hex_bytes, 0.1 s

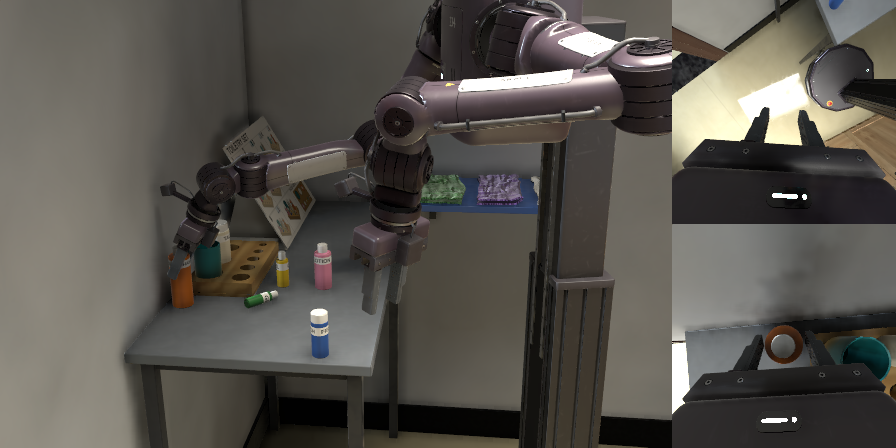R -345 600 1511, -45 89 7, 16 0 99, 60. L 55 456 1005, -12 98 12, 71 0 70, 41. Base. Camera 688, -1 32 95, 100 2 0

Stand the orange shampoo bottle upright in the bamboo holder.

7E77FE833800800800746800800800800800800A0B800800800
